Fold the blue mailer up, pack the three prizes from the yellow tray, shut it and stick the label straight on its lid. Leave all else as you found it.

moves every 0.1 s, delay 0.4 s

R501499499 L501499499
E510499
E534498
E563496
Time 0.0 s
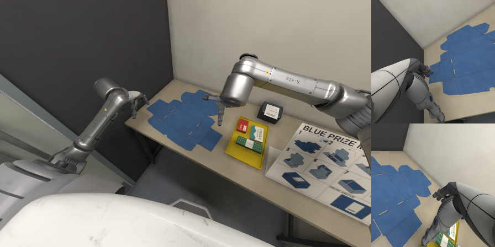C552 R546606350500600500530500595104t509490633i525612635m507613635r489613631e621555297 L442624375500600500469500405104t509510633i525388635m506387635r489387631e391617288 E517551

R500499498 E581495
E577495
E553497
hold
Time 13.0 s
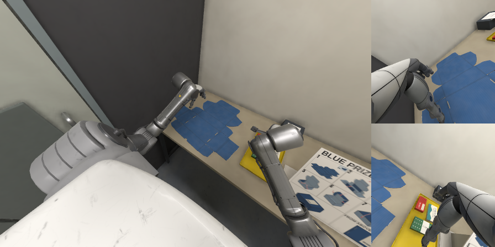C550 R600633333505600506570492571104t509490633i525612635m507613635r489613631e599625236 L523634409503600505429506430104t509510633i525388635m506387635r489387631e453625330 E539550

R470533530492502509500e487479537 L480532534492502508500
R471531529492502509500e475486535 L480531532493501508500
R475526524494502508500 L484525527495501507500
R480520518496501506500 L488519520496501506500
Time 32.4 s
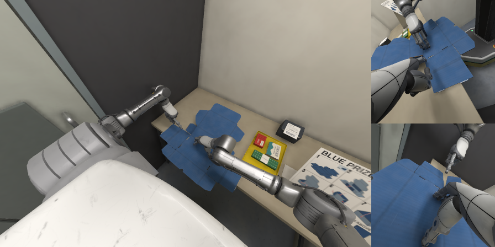C550 R531676343498600503436497577104t509489633i525613635m507613635r489613631e603609256 L477666395484598511416480550000t529409594i529345605m506456570r489459563e419610333 E539550

Le518516494
Rt501510503
hold
Rt501511503m499492502
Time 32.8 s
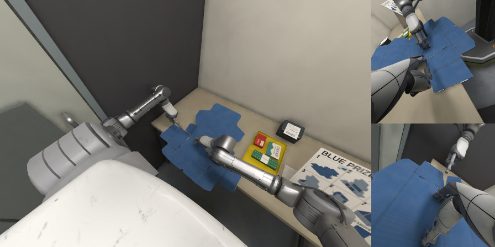C550 R531677343498600503436497577104t509489633i525613635m506613635r489613631e603610256 L477666395484598511416481550000t529409594i529345605m506456570r489459563e424616330 E539550

hold
L500499499
L497500492500498499500
L489503478499494497500
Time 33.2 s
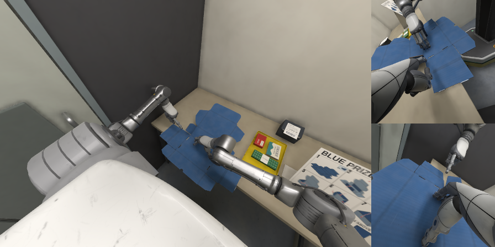C550 R531677343498600503436497576104t509490633i525613635m506613635r489613631e603609256 L477666395484598511416481550000t529409594i529345605m506456570r489459563e426618329 E539550

Rt501509502 L482507464498491495500
L477509454498489493500e473518449
L476510449498488493500
L476511447497487493500
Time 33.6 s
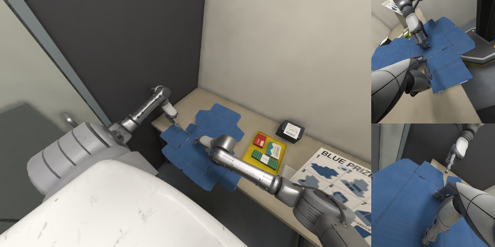C550 R531676343498600503436497576104t509490633i525613635m507613635r489613631e603609256 L475666391485598510414482547000t529409594i529345605m506456570r489459563e423619325 E539550

L476511447497487493500
Rm499491502 L476511448497487492500e482509434
L476511448497488492500e487506432
Rt501510503 L476511448497488492500e491503433
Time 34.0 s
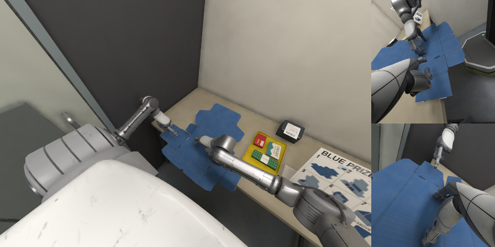C550 R531676343498600503436497576104t509490633i525613635m506613635r489613631e603609257 L466670371493600505406492533000t529409594i529345605m506456570r489459563e411626302 E539550

R501507498 L478512449497488493500
L483514452498489493500
L490517457498491493500
L498522459499493492500
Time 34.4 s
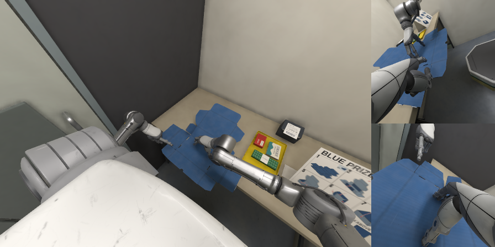C550 R531677344498600503436497576104t509490633i525613635m506613635r489613631e603609257 L457675350504600501401504515000t529409594i529345605m506456570r489459563e405628275 E539550

L504525464499495493500e516501460
Rm499490502 L506525471499496494500e517503470
Rt501508502 L508524481500497496500
L509526490
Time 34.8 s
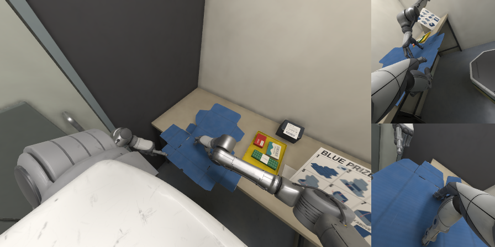C550 R531676344498600503436497576104t509491633i525613635m506613635r489613631e603609257 L453682332515599500401515502000t529409594i529345605m506456570r489459563e406627252 E539550

L512524497
Rt501508502m499490501 L515518501
Rt501508502 L519510503e501503508
Rt501508502 L524503504e497501509
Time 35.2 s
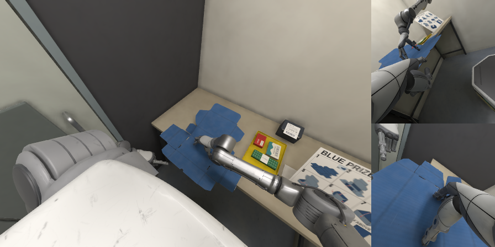C550 R531676344498600503436497576104t509491633i525613635m506613635r489613631e603609257 L456692324521598501402521497000t529409594i529345605m506456570r489459563e412629243 E539550

L523496504
L517490502500500501500
L509482501500500503500
L504474500500500504500
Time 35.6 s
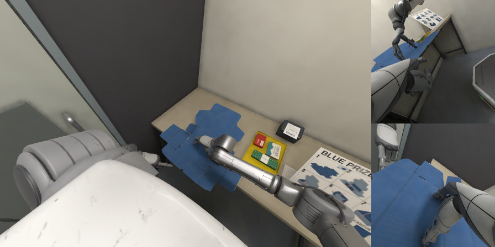C550 R531676344498600503436497576104t509490633i525613635m506613635r489613631e603609257 L463698325521598501402521497000t529409594i529345605m506456569r489459563e414630245 E539550

Rm499491502 L503468502500500505500i499498497
L504465505500500506500i498495494
L508465510499500506500i498493491e498502513
L512467514499499506500i498492490e502506520
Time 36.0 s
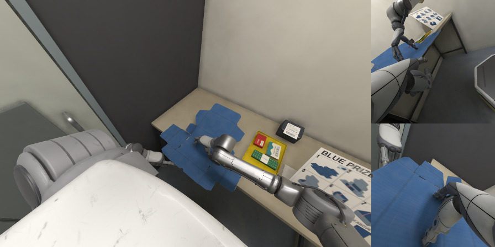C550 R531676344498600503436497576104t509490633i525613635m506612635r489613631e603609257 L468691325517599501402517498000t529409594i529347607m506456569r489459563e414630246 E539550

L515471518500499507500i498492490e503508528
Rt501509502 L518475522500500508500i499494493e505510535
L522480525499500508500i499496494e510511541
L524487527499499508500i498497495e515512544
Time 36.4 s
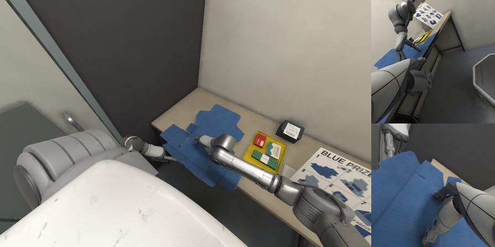C550 R531676344499600502435497576104t509490633i525613635m506612635r489613631e603609258 L470679329508600500400508497000t529409594i528344603m506456569r489459563e412631250 E539550

Rm500491502 L524495527500499508500i496496495e518511542
L522503525500499508500i493496494e519510538
Rm501491502 L514504517500499506500i491496494
L501498502500498501500i490496494
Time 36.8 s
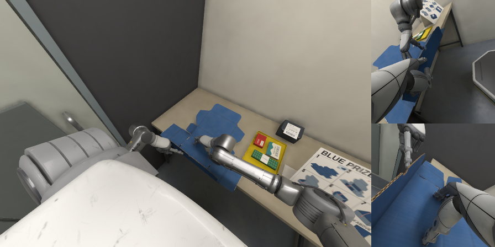C550 R531676344499600503436497576104t509491633i525613635m505613635r489613631e603609257 L477671338496600500400496498000t529409594i531344604m506456569r489459563e416635265 E539550

Rt501507501 L489493487500498497500
Rt501506501 L483493479500499494500i495496494
Rt501505501 L481498477500499495500i503497495
Rt501504500m501491501 L480502475500498497500i510498497e489492464
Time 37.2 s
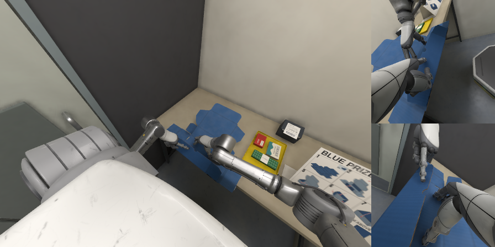C550 R531676344498600503436497577104t509491633i525613635m506613635r489613631e602609257 L481671344488599500401488498000t529409594i526342601m506456569r489459563e419637275 E539550

Rt500503500 L481506476500498498500i510499498e493492465
L484509479i510500498
L489509486500499499500i504502502
L495505493i498501502
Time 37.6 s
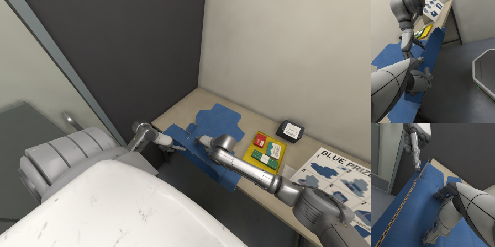C550 R531676344498600503436497577104t509491633i525613635m506613636r489613631e603609257 L474670335495600500400495497000t529409594i527339596m506456569r489459563e413634262 E539550

Li495500501
hold
Li498501502
hold
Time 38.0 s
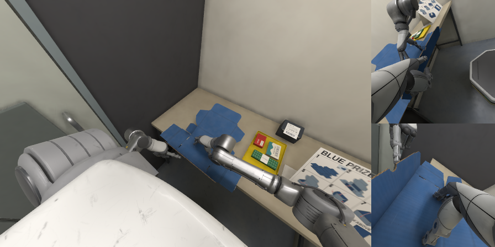C550 R531676344499600503436497577104t509491632i525613635m506612635r489613631e603609257 L470674330497600500400497495000t529409594i534342601m506456569r489459563e412631253 E539550

hold
Rm502492502 Li499500499
hold
hold
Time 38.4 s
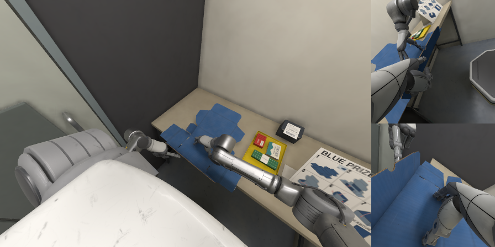C550 R531676344499600503436497577104t509491632i525613635m506612635r489613631e603609257 L470673330497600500400497496000t529409594i530342602m506456569r489459563e412631253 E539550

Li501497496
Li501496495
hold
Li500499498
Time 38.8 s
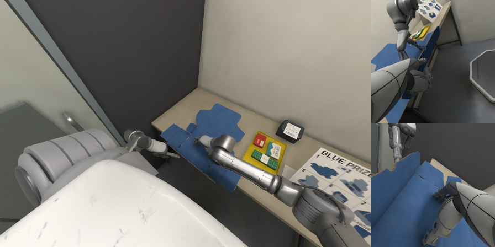C550 R531676344498600503436497577104t509491632i525613635m506612635r489613631e603609257 L470673330497600500400497496000t529409594i529345605m506456569r489459563e412631253 E539550

Li500501501
Li500502502
Li500503503
hold
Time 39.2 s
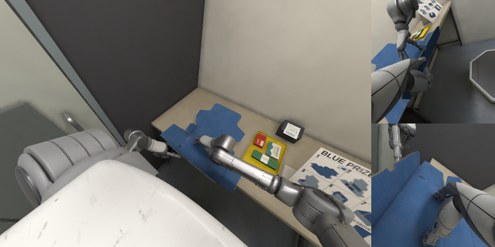C550 R531676344498600503436497577104t509491632i525613635m507612635r489613631e603610257 L470673330497600500400497496000t529409594i529342600m506456569r489459563e412631253 E539550

Rm501493501
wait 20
Rm501494502
hold
hold
hold
hold
hold
hold
hold
hold
hold
hold
Rm501494501
hold
hold
hold
hold
hold
hold
hold
hold
hold
hold
hold
hold
hold
hold
hold
hold
hold
hold
hold
L489502508
L476505518500499501500
L464508527e486495518
L459510531500499501500e486494521
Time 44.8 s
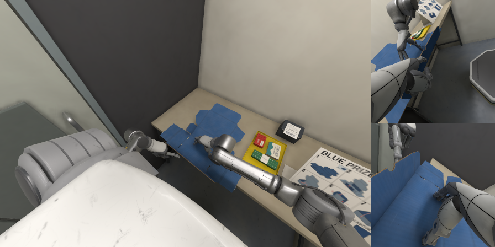C550 R531676344499600503436497577104t509491632i525613635m506613635r489613631e603609257 L470673330497600500400497496000t529409594i529345604m506456569r489459563e412631253 E539550

L461509530500499501500e487494521
Rm501495502 L467507526500499501500e489494519
L478503520
L489499516
